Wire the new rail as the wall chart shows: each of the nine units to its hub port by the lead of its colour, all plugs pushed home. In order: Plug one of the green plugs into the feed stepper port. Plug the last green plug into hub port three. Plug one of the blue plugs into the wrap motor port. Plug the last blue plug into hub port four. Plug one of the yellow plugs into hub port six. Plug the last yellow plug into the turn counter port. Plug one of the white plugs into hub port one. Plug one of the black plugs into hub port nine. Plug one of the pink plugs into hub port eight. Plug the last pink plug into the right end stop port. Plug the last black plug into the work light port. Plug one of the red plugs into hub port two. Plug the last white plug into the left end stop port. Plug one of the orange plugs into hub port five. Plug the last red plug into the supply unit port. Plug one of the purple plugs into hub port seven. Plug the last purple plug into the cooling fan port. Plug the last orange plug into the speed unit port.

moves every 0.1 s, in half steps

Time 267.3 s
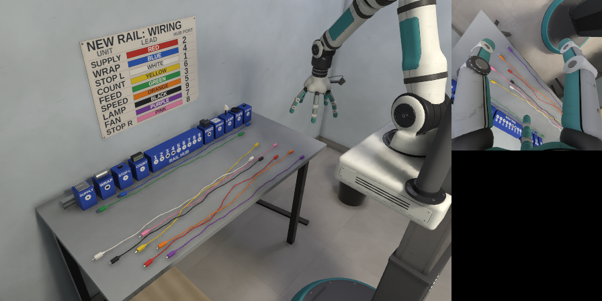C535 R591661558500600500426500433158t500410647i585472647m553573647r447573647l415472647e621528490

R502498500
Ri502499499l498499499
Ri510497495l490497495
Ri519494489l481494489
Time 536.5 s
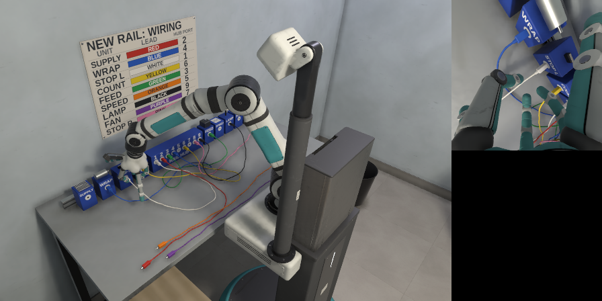C535 R409713508474594521564501577032t500477647i613463629m516520647r487518647l387464629e516608481

R563494411500444484500
R564502406498440484500m499499500
R564506406496440484500
R562510409497440486500
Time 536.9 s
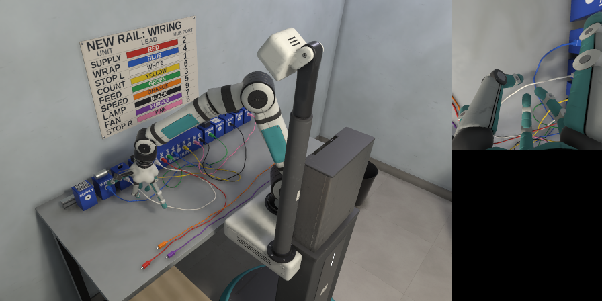C535 R422713488478597510524495597030t500477647i613463629m514519647r486518647l387464629e526604476

R562512409497440488500
R562516409496438491500
R559520412494440493500
R554522419494446493500
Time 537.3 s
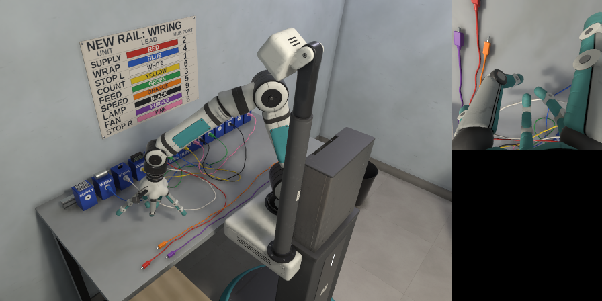C535 R434717470482598501483496599030t500477647i613463629m513519647r486518647l387464629e533602473

R548524428495450495500
R541528439493458498500
R532530453495468497500
R522532472498480499500
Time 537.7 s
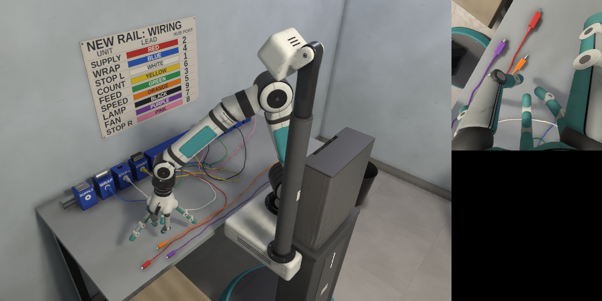C535 R445723454487599492449501586030t500477647i613463629m513519647r486518647l387464629e534601471

R513526485496488501500
R507512494
hold
hold
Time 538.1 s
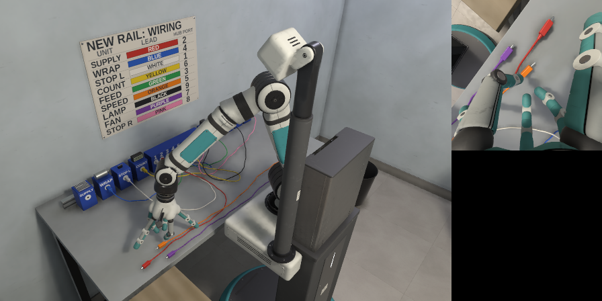C535 R446727452487599489444502583030t500477647i613463629m513519647r486518647l387464629e533602471

hold
hold
R496510491500502498500
R492524483501502496500
R493528487
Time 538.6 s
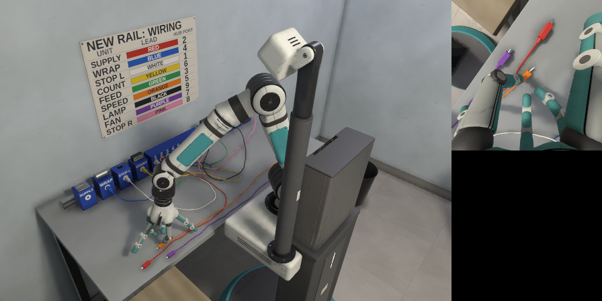C535 R445731449489599490445502583030t500477647i613463629m513519647r486518647l387464629e529603470

R499526496
R502522501
R502516501
R502510501
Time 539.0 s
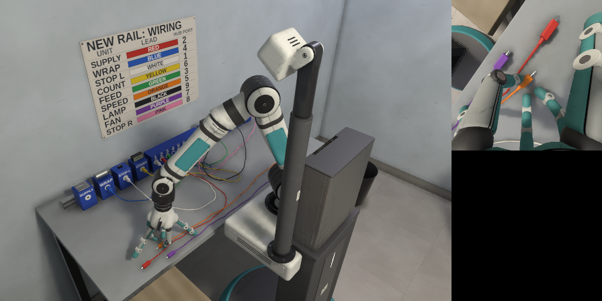C535 R445735449489599490445503583030t500477647i613463629m513519647r486518647l387464629e526604469

R499504504
R492500510
R488500517
R486500520
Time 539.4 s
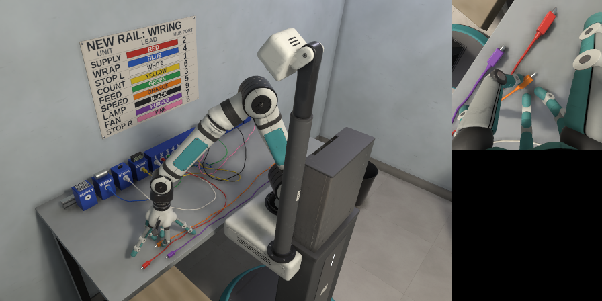C535 R442736452489599490445503583029t500477647i613463629m513519647r487518646l387464629e524605470

R486498520
R493496512
R501492504
R506482501
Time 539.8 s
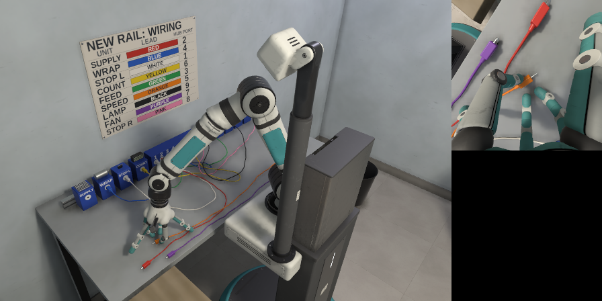C535 R441735454489599490445503583030t500477647i613463629m513519647r486518647l387464629e523605470

R511474502
R513472501
R513472501
R513472503
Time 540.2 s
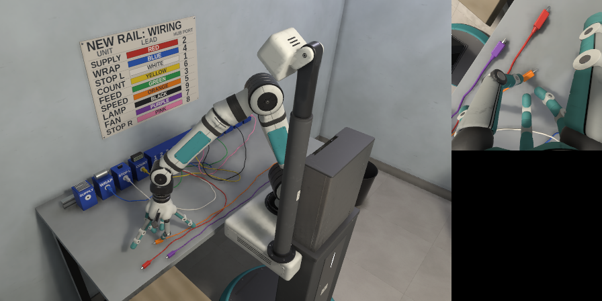C535 R443729454489599490445502583030t500477647i613463629m513519647r486518647l387464629e528603471

R511474503
R507484502
hold
hold
hold
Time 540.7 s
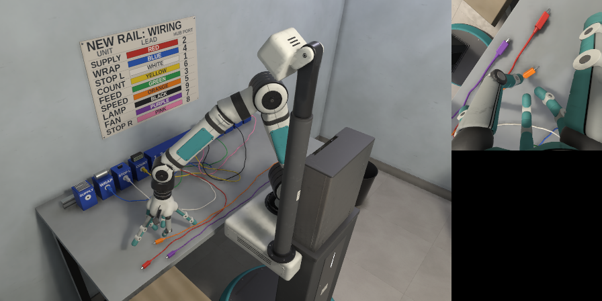C535 R444726454489599490445502583030t500477647i613463629m513519647r486518647l387464629e531602471

R502498500
R502500500498504500500t500504500m498497500r502498500
R501504498498510500500t500503499i499500501m498498499r502498499
R499510496500516500500t500501500i500501500m499499500r501499500
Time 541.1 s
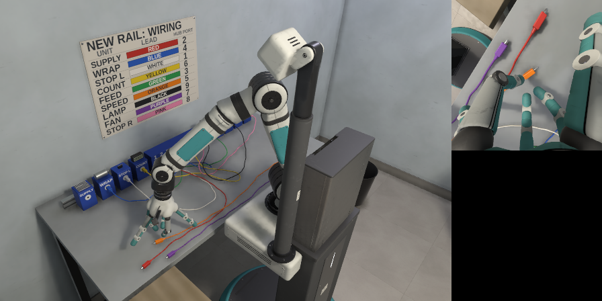C535 R444727454489599489448503585026t500479646i613463629m512517647r488517647l387464629e531602471

R499514496500518500500t500501500i500501500m499499500
R499518496500518500500t500504499i499500501m498497499r502497499l502500501
R499520496499516502500t500501500i501499499m500499500r501499500l500500499
R501524496499512502500t500502499i500499500m499498499r501498499l499500500
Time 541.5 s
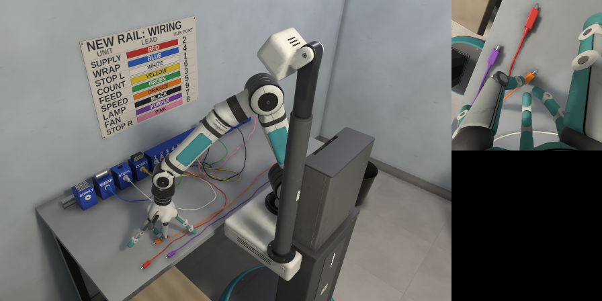C535 R443732453487599491461503592022t500482646i613463629m511515646r489515646l389464630e528603470

R501524498500508500500t500499501m501501501r500500501
R502520500
R502514501
R502508501t500503500m498498500r502498500
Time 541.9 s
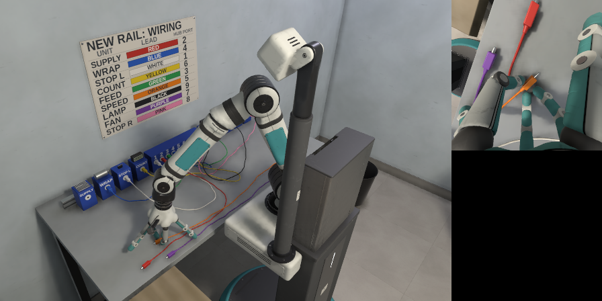C535 R443736453487599491463503593022t500481647i612463629m512516647r489515646l387464629e525604470

R502504500t500505500m497496500r503496500
Rt500505500m497495500
Rt500505500m497495500r502497501
Rt500505500m496495500r502497501
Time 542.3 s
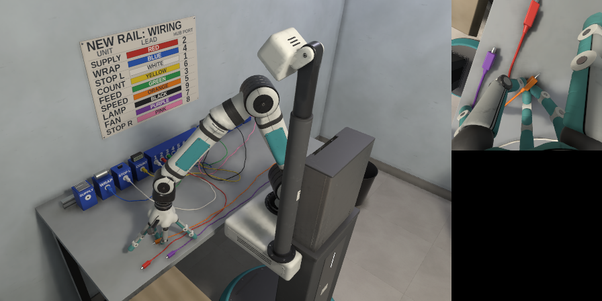C535 R443736453487599492463503593012t500486647i612463629m508511647r493511646l387464629e525604470

Rt500500499m496495500r499501501
R500504500t500503498m498498498r500499499
Rt500507496i499501501m497495496r502496497l503501502
R502500500t500511494i495502504m496494494r505494496l506502505
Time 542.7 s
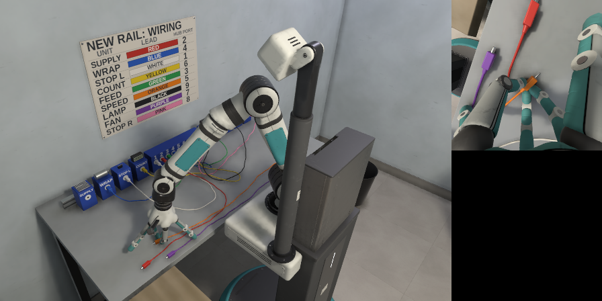C535 R443736453487599492463503593010t500487647i611464630m507510647r493510646l389464630e525604470

R502492501t500511494i493503506m494492494r505493496l506502505
R502480501i494502505l506502505
R502468501t500507497i494502505m496495497r503496498l506502505
R502460501i494502505l506502505
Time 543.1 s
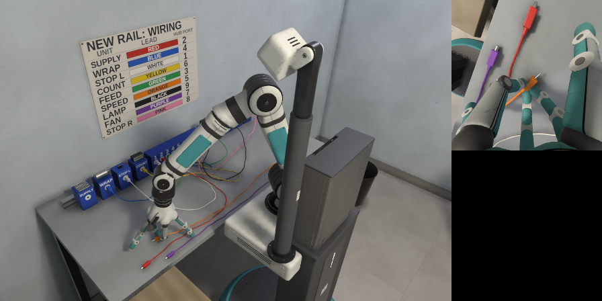C535 R443732453487599491463503593009t500487647i604466637m507510647r493510646l395466636e527603470

R502458500t500507496i494502504l506502504
R502468500i494502504r503495497l507502504
R500484500m496494496l507502504
R500494502i495502503l507502504
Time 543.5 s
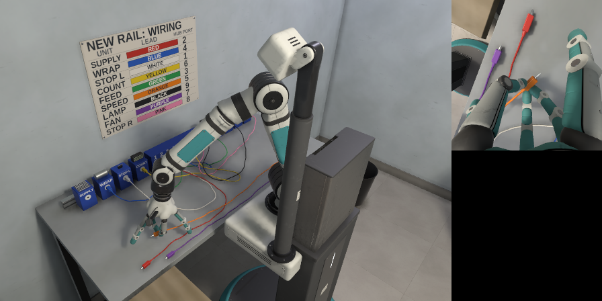C535 R443726452487599491463503593009t500488646i598468641m507510647r493511646l403469641e532602471

hold
Ri496501502l506502503
hold
R502490510500502500500i497501501l504501502
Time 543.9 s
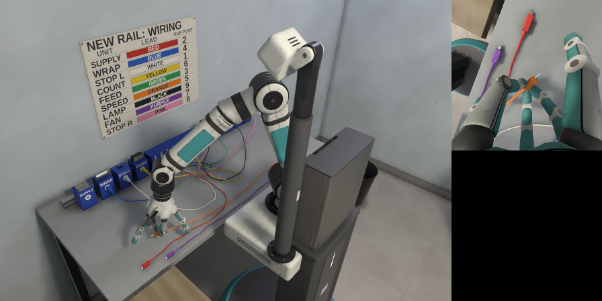C535 R443726453487599491463503593009t500487646i593470643m507510647r493510646l409471644e532602471

R504476524
R509464545500506502500i497501501
R518462564502512501500
R526466582502518501500
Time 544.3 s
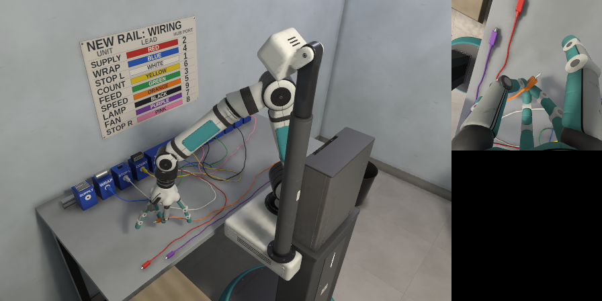C535 R445720462486599493468502595009t500487646i590471644m507510647r493510646l411471645e538600473

R534470599502524501500
R540474612505528503500t500508496i499500501m495493496r504494497
R545480617507532502500t500509495m494493495r504493496
R549484618505534503500t500510495m494492495
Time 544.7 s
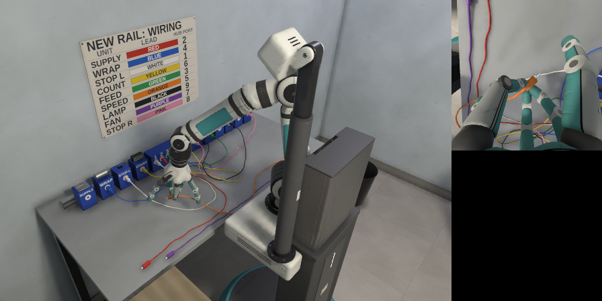C535 R454714489482598499491500600009t500488646i590471645m507510647r493510646l411471645e550599475

R550486620505536505500
R550488620506538507500
R552490619506538507500
R552492619506540507500
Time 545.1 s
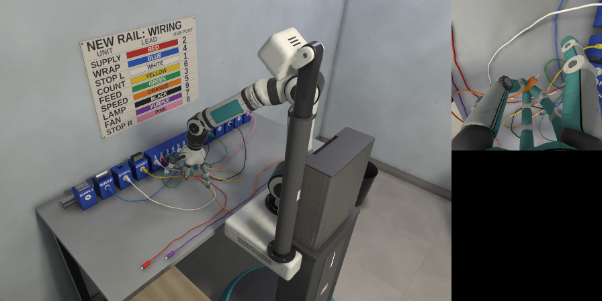C535 R464712512478597506516498599009t500488647i589471645m507510647r493510646l411471645e558599474

R552494619504542509500
R550496620505544511500
R546496622505546511500
R538498622504550516500
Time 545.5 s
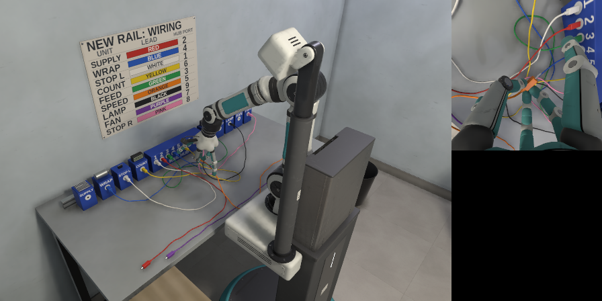C535 R475710542473595517551499586009t500488647i589471645m507510647r493510646l411471645e557599473

R525502619502556518500
R496512600502552518500
R453526569502544518500
R430538542501530514500
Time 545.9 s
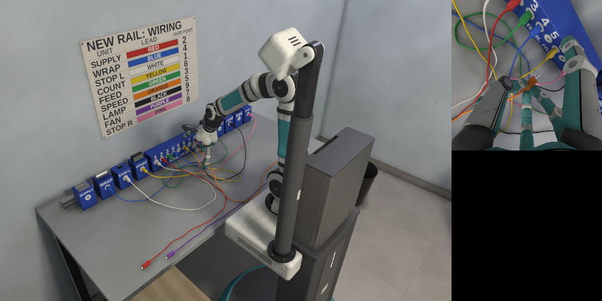C535 R470714561469591527578508562009t500488647i589471645m507510647r493510646l411471645e549599482

R430544523501514506500
R443540518
R459532516500502502500
R476522512r505494496
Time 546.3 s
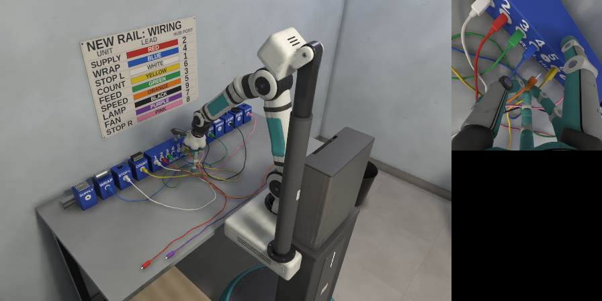C535 R460722565469591529580509559009t500488647i589471645m507510647r493510646l411471645e537602492

Rt500508495m495493495
R500500500t500507496m496494496r504496497
hold
hold
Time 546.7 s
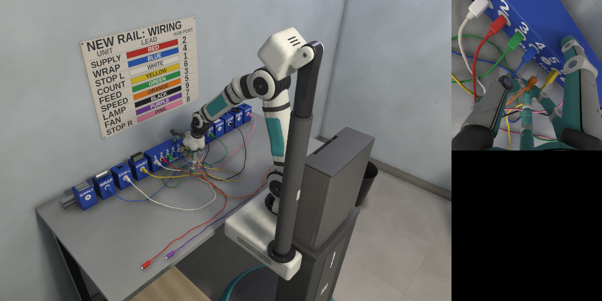C535 R458723566468590529580509559009t500488647i589471645m508510647r493511646l411471645e536603493

R496500507502500501500t500505498i501500499m496495497r502496498l499499499
R489500513t500504498i504499498m497496497r502497498l496499498
R489504513i506498496m498497498r501498499l493498497
R492506510500500502500i508498496l492497496
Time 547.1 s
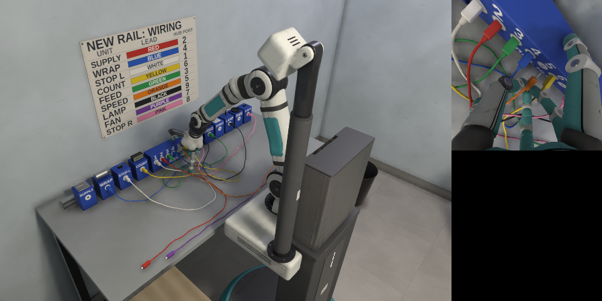C535 R456724568468590530580509559010t500487647i593470643m508510647r493511646l406470643e534604495

R495510505i507498496l493498496
R499512502i506498497l495498497
R500508502t500504498i504498497l496499497
Ri503499498r501498499l496499498
